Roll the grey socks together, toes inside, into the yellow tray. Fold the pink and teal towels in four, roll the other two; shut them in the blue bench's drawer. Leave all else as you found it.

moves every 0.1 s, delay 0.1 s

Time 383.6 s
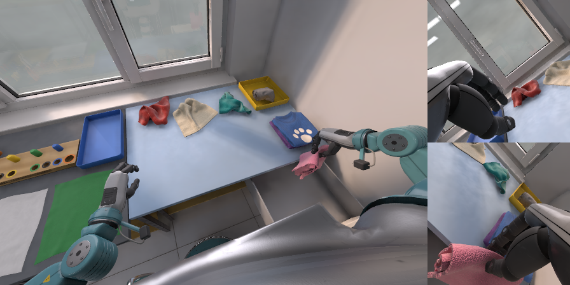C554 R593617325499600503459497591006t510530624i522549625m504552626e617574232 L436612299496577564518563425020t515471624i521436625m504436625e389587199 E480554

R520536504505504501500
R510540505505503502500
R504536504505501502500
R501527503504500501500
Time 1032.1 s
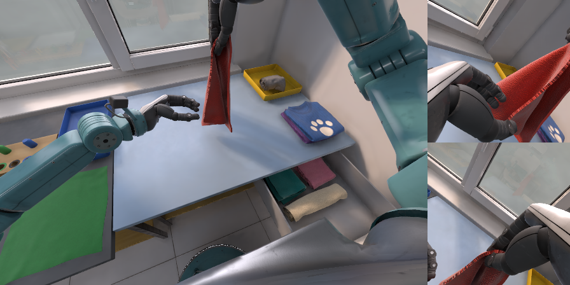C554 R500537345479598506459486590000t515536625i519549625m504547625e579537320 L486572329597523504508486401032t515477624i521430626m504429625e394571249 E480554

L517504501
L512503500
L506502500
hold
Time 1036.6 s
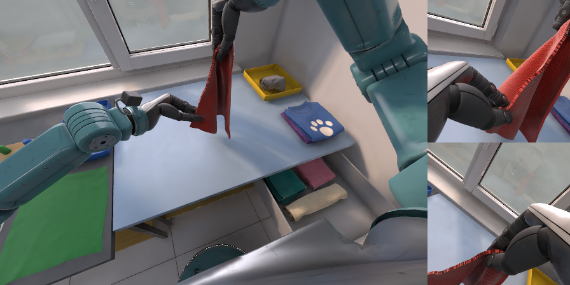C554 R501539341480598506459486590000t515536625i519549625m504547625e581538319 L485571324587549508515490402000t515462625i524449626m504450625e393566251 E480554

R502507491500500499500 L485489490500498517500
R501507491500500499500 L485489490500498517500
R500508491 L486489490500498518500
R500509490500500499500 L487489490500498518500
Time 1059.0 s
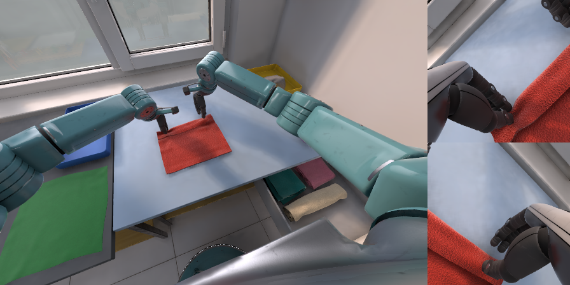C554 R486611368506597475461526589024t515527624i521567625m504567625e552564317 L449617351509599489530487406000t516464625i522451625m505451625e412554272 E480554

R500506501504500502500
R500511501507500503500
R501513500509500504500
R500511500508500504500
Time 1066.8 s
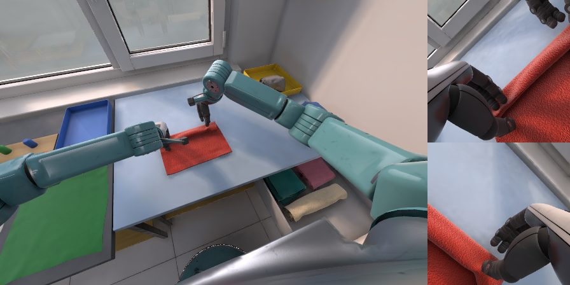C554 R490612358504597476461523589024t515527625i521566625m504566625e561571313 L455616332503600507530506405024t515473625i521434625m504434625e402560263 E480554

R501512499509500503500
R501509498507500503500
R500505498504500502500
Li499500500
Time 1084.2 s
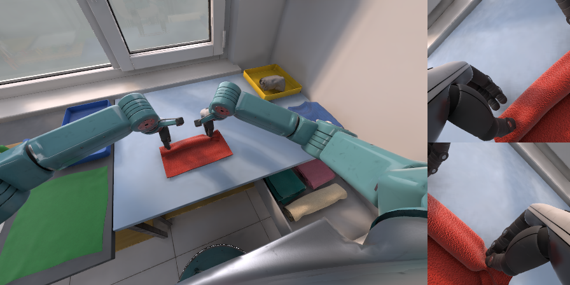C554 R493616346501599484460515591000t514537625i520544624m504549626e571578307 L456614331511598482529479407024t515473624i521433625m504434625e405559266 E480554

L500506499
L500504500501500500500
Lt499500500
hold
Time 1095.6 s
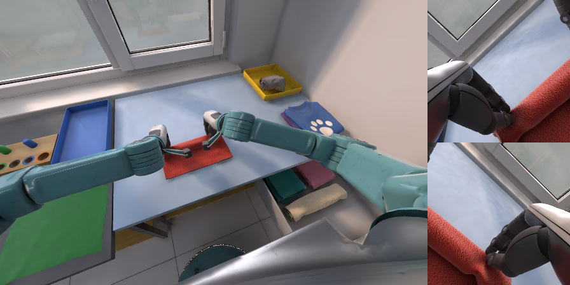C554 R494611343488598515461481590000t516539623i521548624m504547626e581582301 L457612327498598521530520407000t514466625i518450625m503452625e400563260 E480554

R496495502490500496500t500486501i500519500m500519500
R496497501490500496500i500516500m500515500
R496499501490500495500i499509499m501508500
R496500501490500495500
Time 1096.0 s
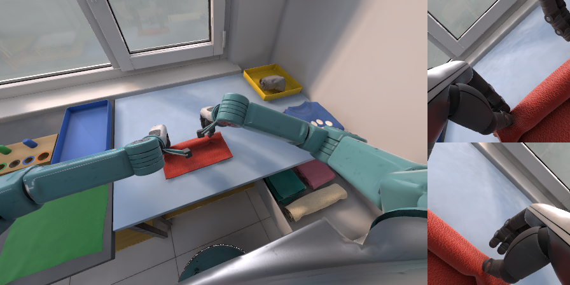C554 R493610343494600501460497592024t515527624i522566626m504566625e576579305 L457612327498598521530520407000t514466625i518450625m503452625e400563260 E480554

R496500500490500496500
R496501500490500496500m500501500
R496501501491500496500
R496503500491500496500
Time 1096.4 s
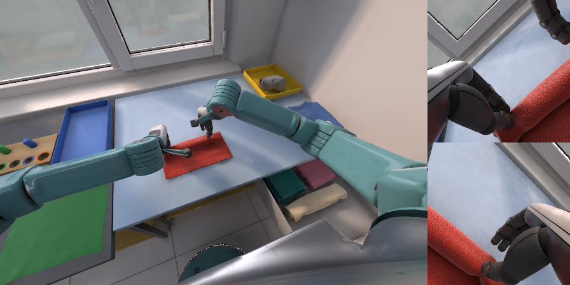C554 R491610342500599486461513591029t516525624i521570625m505569625e569578308 L457612327498598521530520407000t514466625i518450625m503452625e400563260 E480554

R497504500491500496500
R498504499494500497500
hold
hold
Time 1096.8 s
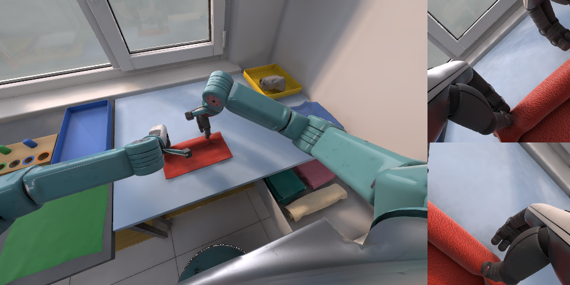C554 R490611342506597475462526589030t516525624i521570625m504569625e564576310 L457612327498598521530520407000t514466625i518450625m503452625e400563260 E480554

hold
R500505499502500501500
R501510498504500502500
R501512498504500502500
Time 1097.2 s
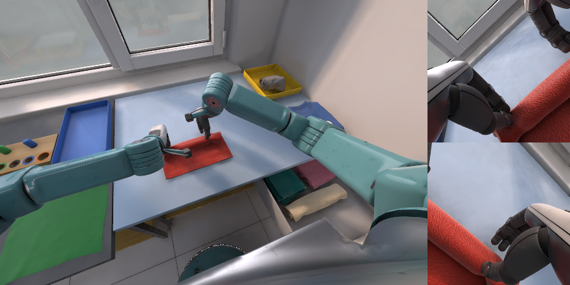C554 R490612341505597476461524589030t516525624i521570625m504569625e565577309 L457612327499598521530520407000t514466625i518450625m503452625e400563260 E480554

R500511498504500502500
R500507499
hold
Rt499499501
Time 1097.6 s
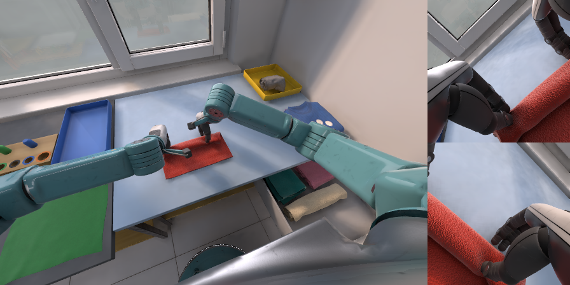C554 R490616341503598481461519590029t516525624i521570625m504569625e567579307 L457612327499598521530520407000t514466625i518450625m503452625e400563260 E480554

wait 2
Rt500504500i500495500m500495500
Rt500506500
Ri500495500m500495500
Rt500505500i500495500m500495500
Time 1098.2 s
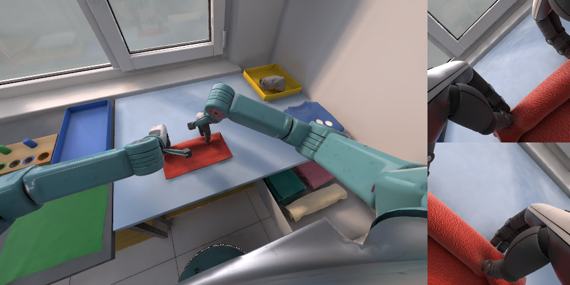C554 R490616341503598480461519590022t515528625i521565625m504565625e567579307 L457612327498598521530520407000t514466625i518450625m503452625e400563260 E480554

Rt500505500i500495500m500495500
Rt500506500i500495500m500495500
R500501500t500507500i500494500m500495500
Rt500503499i500494500m500494500
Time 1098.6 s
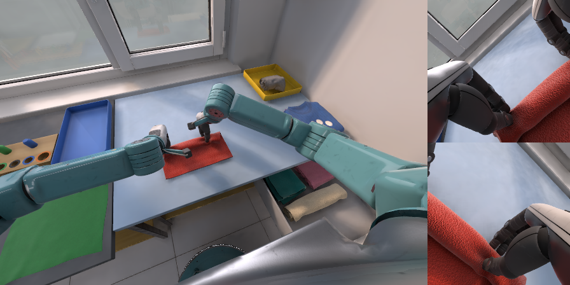C554 R490616341503598480461519590015t515531625i521561626m504561626e567579307 L457612327498598521530520407000t514466625i518450625m503452625e400563260 E480554

Ri500493500m500494500
Ri500492499m500493499
Ri500491499m500493499
Ri500492498m500492499
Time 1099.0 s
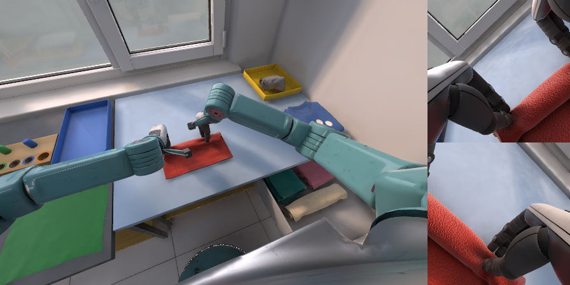C554 R490616341503598481461519590011t515530625i521556627m504556627e567579307 L457612327499598521530520407000t514466625i518450625m503452625e400563260 E480554

Ri500493498m500493499
Rt500506499i500497499m500498499
Rt501512497i499495498m500498498
Rt501518495i499492497m500497497
Rt501519494i499490496m500495497
Rt501518495
hold
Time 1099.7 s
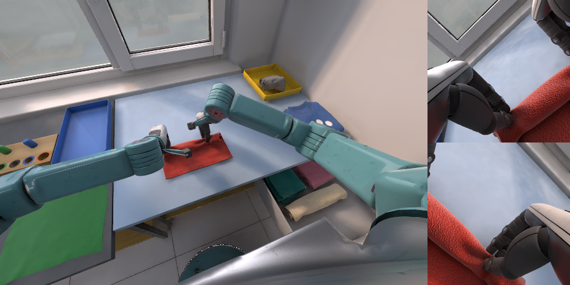C554 R490616341503598480461519590004t515531625i522549625m504550625e567579307 L457612327499598521530520407000t515466625i518450625m503452625e400563260 E480554

R501501500
hold
hold
hold
R500501499
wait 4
R501501499
hold
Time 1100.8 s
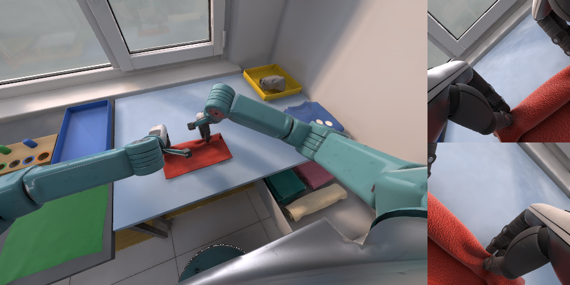C554 R490616341503598481461519590003t515531625i522549625m504550625e567579307 L457612327499598521530520407000t514466625i518450625m503452625e400563260 E480554

hold
hold
R501501500503500501500 L501500499502500501500
R501499499507500503500 L501499497505500502500
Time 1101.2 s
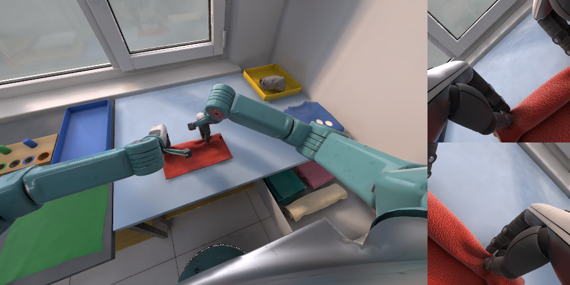C554 R490616340503598481461518590003t515531625i522549625m504550625e568579307 L457612327498598521530521407000t514466625i518450625m503452625e400563260 E480554

R501497498511500504500t501517495e514502495 L502498494508500502500
R502496496514500506500 L502498493509500503500
R502495495515500507500 L503499493510500503500
R503495495515500507500 L503499493511500503500e501505498
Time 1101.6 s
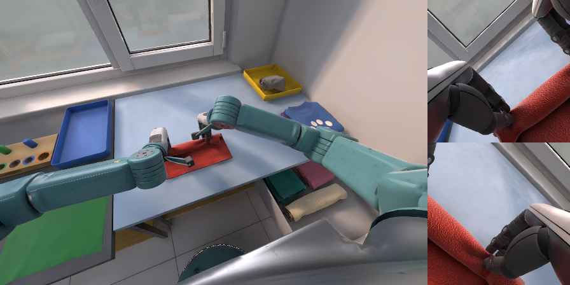C554 R491614340495600498460500592003t515532625i522549625m504550625e573581305 L458611326495595532529532410000t514465625i518450625m503452625e400565259 E480554

R502495495515500506500 L503500492510500503500
R502496494515500506500 L503499492510500504500
R503497493515500506500 L503501492510500503500
R503498492515500507500 L503501491511500503500
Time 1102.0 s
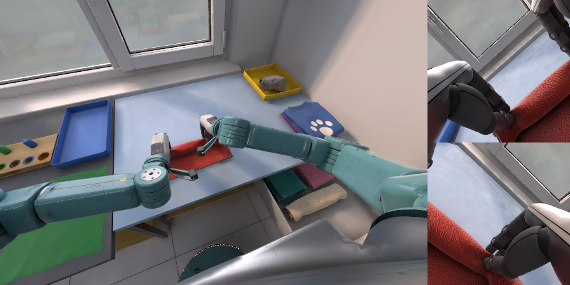C554 R491612338486597519462477589003t515532625i522550625m504550625e579584300 L459610323491588546527547416000t514465625i518450625m503452625e400568258 E480554

R503498492515500507500 L503502490510500503500
R504498491515500506500 L504502490510500504500
R504500490516500506500e513507484 L504503491510500503500e506508500
R504502489516500507500 L504503490509500503500
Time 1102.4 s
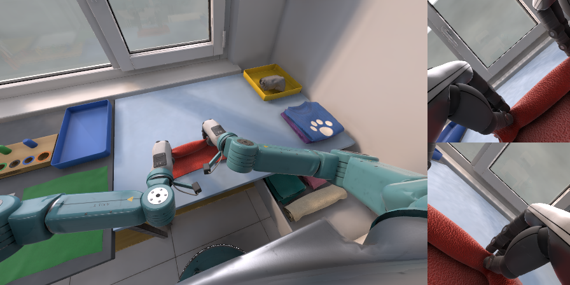C554 R492611335477589540465454582003t515533625i522550626m504551625e585588293 L460611319487580559524560424000t514465625i518450625m503452625e402572256 E480554

R505503488515500507500 L504503490508499503500
R505503486514500506500 L504504489507499502500
R506505485512500505500 L503506490505500501500
R505507485510500504500 L503506491503500501500
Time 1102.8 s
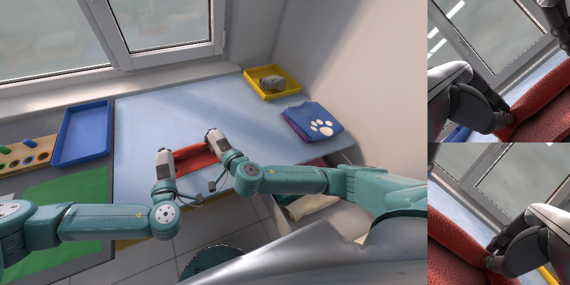C554 R494611330470576558470435570002t516533625i522551626m504551625e590591285 L462612315484572567522569431000t514465625i518450625m503452625e405576256 E480554

R504507489506500503500 L503506494
R503505493 L502505496
R502503497
hold
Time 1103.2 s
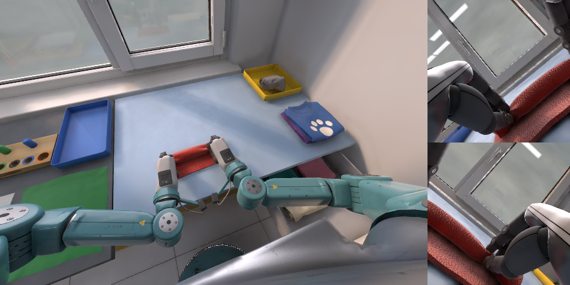C554 R496613327467570563472429565002t516533625i522551626m504551625e592593279 L463613313483571569522571433000t514465625i518450625m503451625e406578254 E480554

R500501500
R500501500
hold
R500500501497500498500t501513496i498492497m501497498 L499500501497500499500t502485495i501511495m501503498
R500499502491500496500t500504498i499502499m500505499 L499499501490500497500t501495498i502499499m501493500e495492502
R500498502486500494500t500494500i499514501m500512500 L499498501486500496500t501507499i502486500m501483500
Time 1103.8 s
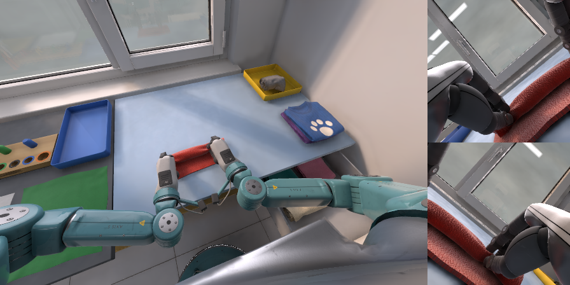C554 R496614326468572562472431566003t516533625i522551626m504551626e592593279 L463614313484572568522569431000t515465625i519450625m503451625e406578254 E480554

R499497501485500493500t500491500i499513499m500515500 L500498501484500495500t500511500i502484501m501486500
R499498499485500493500t500490500i500517499m500515500e493494517 L500498501484500495500t500513500i501482499m500485500
R500498499485500494500t500494500i500509499m500509500 L500498500484500495500t500507500i501491499m500492500
R500499500485500494500t500498500m500503500 L501499499484500495500t500502500i500497499m500496500e495491504
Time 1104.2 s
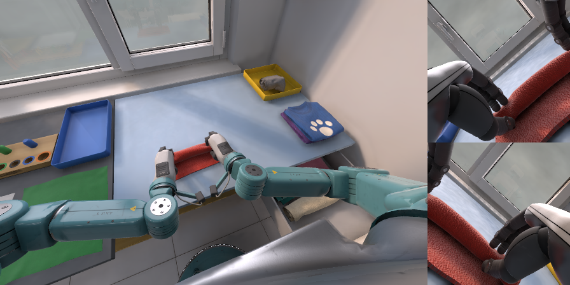C554 R496614326474584548467446577021t515527624i521563626m504564625e590591285 L462614313488584552526554420021t515472624i521436626m504436625e403575255 E480554

R500500500484500493500i500500501 L501500500484500495500
R500501500484500493500i500499500 L500500501484500495500i500501501
R500501500485500493500i500499500 L499501501485500495500
R499501501485500493500 L499501501485500495500
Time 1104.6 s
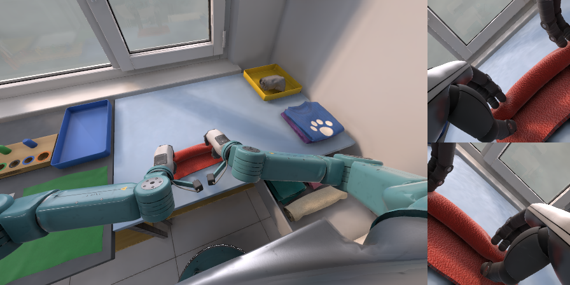C554 R496614325484596525462471588031t515524624i521570626m504570625e586588291 L463614311495596528529528409031t515476624i521430625m504430625e401571256 E480554

R499501501484500493500 L499502501484500495500e497491504
R499501501487500495500m500499500 L500501501487500496500
R500501500
L500501499498500499500
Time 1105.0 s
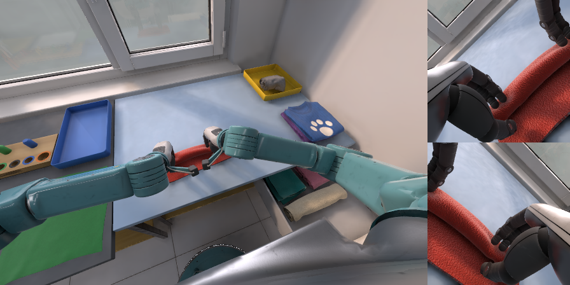C554 R496614325493600505460493592031t515524624i521569625m504570625e581587296 L463614311502600508531507405030t515476624i521431626m504430625e401568258 E480554

hold
Lm499501501
R500501500
R500498501498500499500 Li499500499
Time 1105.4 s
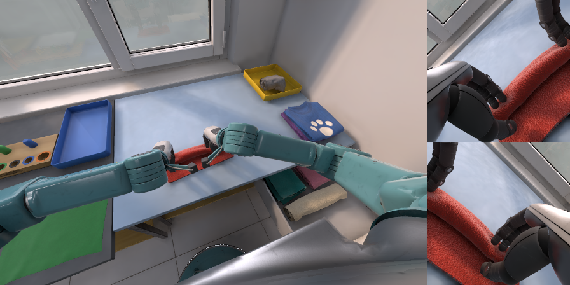C554 R496614325493600503460494592031t515524624i521569625m504569625e581586296 L463614311503600506531505405030t515476624i521431626m504430626e400568258 E480554

R500495502496500498500
R500490504493500497500m500499501
R499488506491500496500
R499489510490500495500
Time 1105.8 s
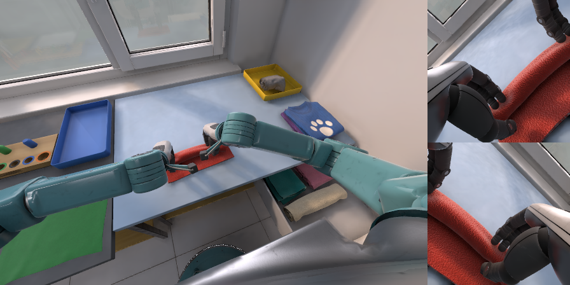C554 R496612325496600497460501592030t515524624i521569625m504569625e579585299 L463614311503600506531505405030t515476624i520431625m504431626e400568258 E480554

R498493514489500495500m500500499
R498498516489500496500m500501499 Li501500501m501500499
R498502515490500497500
R499504512493500497500
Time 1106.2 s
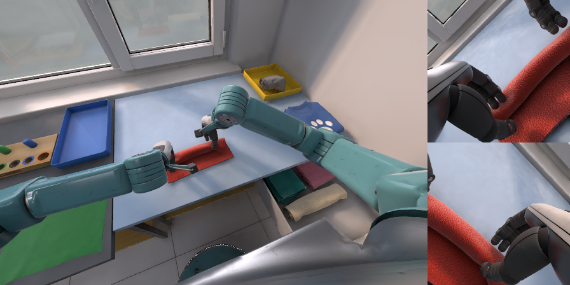C554 R496609331503598480461520590030t515524624i521569625m504569625e573582304 L463614311503600506531505405030t515476624i521431625m504431625e400568258 E480554

R499504509496500498500
R499503505
L501501500
hold
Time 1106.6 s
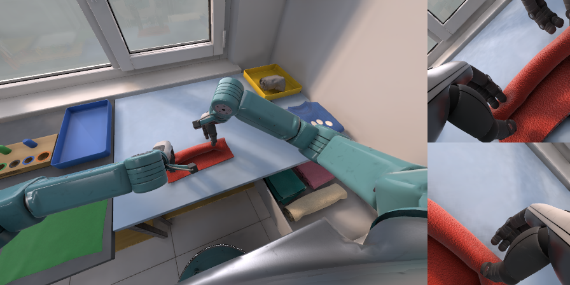C554 R496610333505597475461525589030t515524624i521569625m504570625e570581306 L463614311503600506531505405030t515476624i521431626m504431625e400568258 E480554

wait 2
R500502500 Lm499501501
R500505499501500500500
R500507499502500501500
R499508499503500501500e505501498
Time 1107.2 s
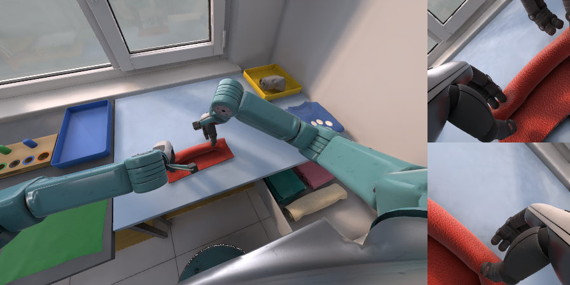C554 R496611333505597475461525589030t515524624i521569625m504570625e570581305 L463614311503600506531505405030t515476624i521431626m504431626e400568258 E480554

R499509499503500501500
R499509500503500501500
R499508499502500501500
R499505499 Lm501500500
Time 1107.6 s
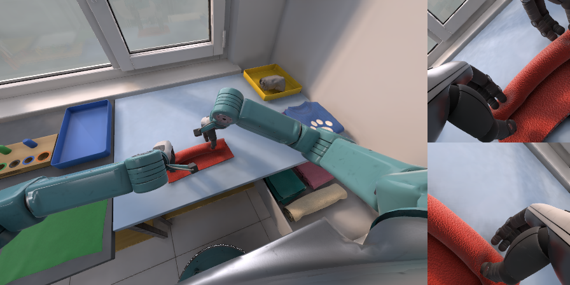C554 R495615333504598479461520590030t515524624i521569625m504570625e572582304 L463614311503600506531505405030t515476624i521431625m504431626e400568258 E480554

R500503500501500501500
Rt500501500
Lm500500499
Li499499500
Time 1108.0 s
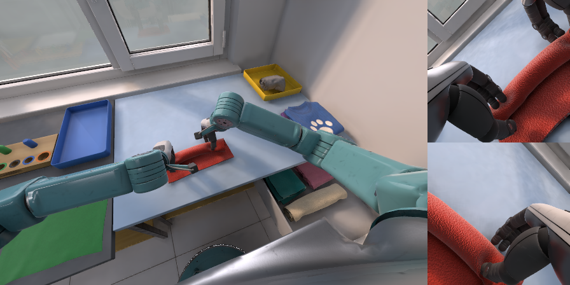C554 R495616333503598481461519590031t515523624i521569625m504570625e572583303 L463614311503600506531505405030t515476624i521431626m504431625e400568258 E480554

hold
Rt500505500i500495500m500496500
hold
R500501500t500505500i500495500m500495500
Rt500505500i500495500m500495500 Li501500500m500500501
Rt500506500i500495500m500495500
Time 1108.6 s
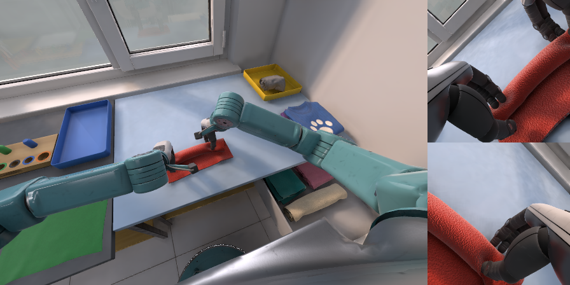C554 R495616333503598481461519590024t515526625i521565625m504566625e572583303 L463614311503600506531505405030t515476624i520431625m504431625e400568258 E480554

Rt500506500i500494500m500495500
Rt500502499i500494499m500495500
Ri500493499m500495500
Ri500493500m500495500
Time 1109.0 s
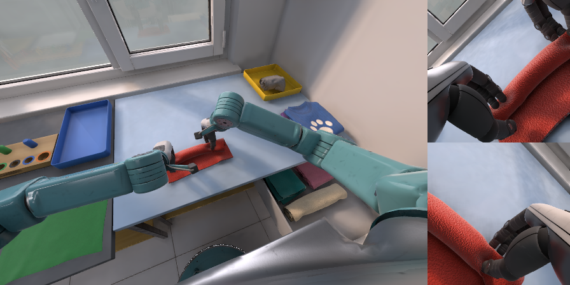C554 R495616333503598481461519590018t515527625i521560626m504560625e572583303 L463614311503600506531505405030t515476624i521431625m504431625e400568258 E480554

Rm500494500
Ri500493500m500494500
Ri500492498m500493499 Lm499500500
Rt500503500i500492498m500493499
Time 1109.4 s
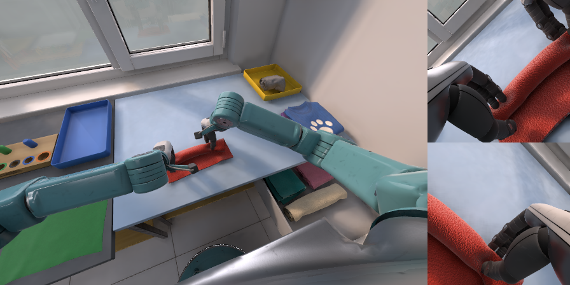C554 R495616333502598481461518590014t515525625i521554626m504555626e572583303 L463614311503600506531505405030t515476624i521431625m504431625e400568258 E480554

Ri500496499m500495499
Rt501509498i499495498m501497498
Rt501516497i498492497m501496497
Rt501519496i498490496m501494497
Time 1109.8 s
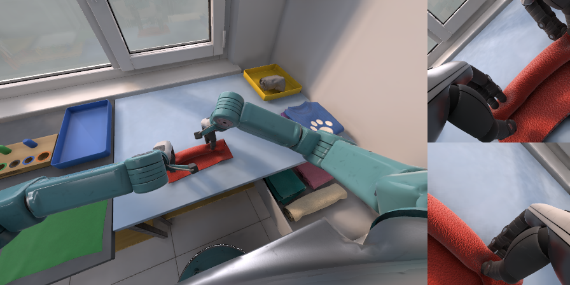C554 R495616333502598481461518590010t515525625i522550626m504551626e572583303 L463614311503600506531505405030t515476624i521431625m504431625e400568258 E480554

hold
Ri499490496 Lm501500500
Rt502518495m500494497
Ri499489495 Li499500500
R501502499
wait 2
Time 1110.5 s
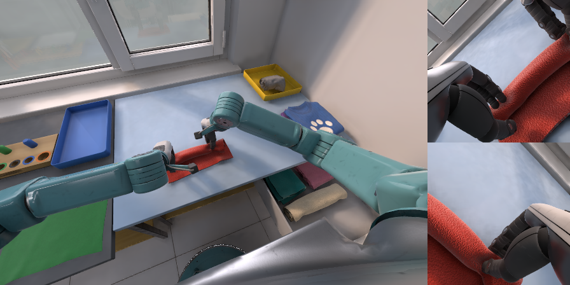C554 R495616333502598481461518590007t515527625i520549625m504550626e572583303 L463614311503600506531505405030t515476624i521431625m504431625e400568258 E480554

Ri500489496
Li500499500
Li501499500
hold
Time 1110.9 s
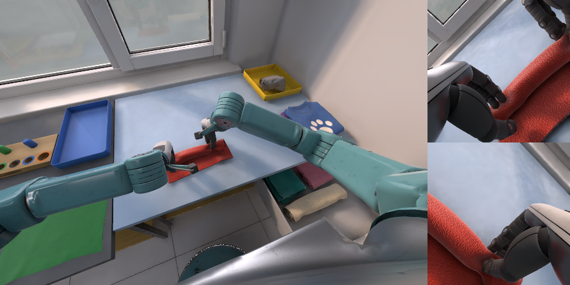C554 R495615333502598481461518590007t515527625i522548625m504550626e573583303 L463614311503600506531505405030t515476624i521431625m504431625e400568258 E480554

R501502499m500493497 Lm499500500
hold
Rt501518495
hold
Rt502519495
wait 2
L499498501498500499500
L499494501496500499500m501500500
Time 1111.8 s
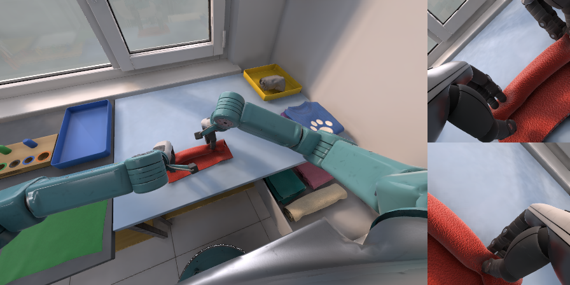C554 R495615333502598481461518590006t515527625i522548625m503549626e573583303 L463614311503600506531505405030t515476624i521431625m504431625e400568258 E480554

L498490502493500498500i500500501
L497488504491500497500
L496489509489500497500
L496493514488500497500i500501499
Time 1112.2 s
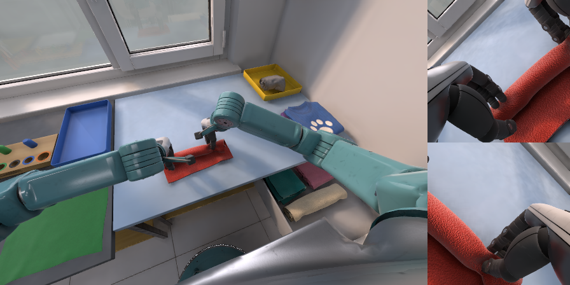C554 R495615333502598481461518590006t515527625i522548625m503549626e573583303 L463611311506600497531495405031t515476624i521430626m505430625e400565259 E480554

L496498515489500496500
L496502514490500496500
L497504511493500497500
L498504509496500498500
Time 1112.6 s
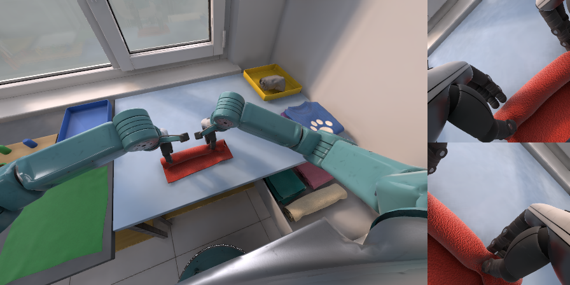C554 R495615333502598481461518590006t515527625i522548625m503549626e573583303 L461609316511598481530478407030t515476624i521431625m505430625e402563262 E480554

L499503504
L499502501499500500500
hold
hold
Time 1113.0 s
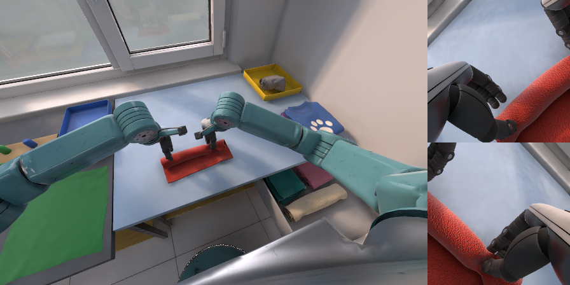C554 R495615333502598481461518590006t515527625i522548625m503549626e573583303 L461610318513596477529474408030t515476624i521431625m505430625e403563263 E480554

hold
L500502500501500500500
L500504500501500501500e499499500
L500507500502500501500e499500499
L501508500503500501500
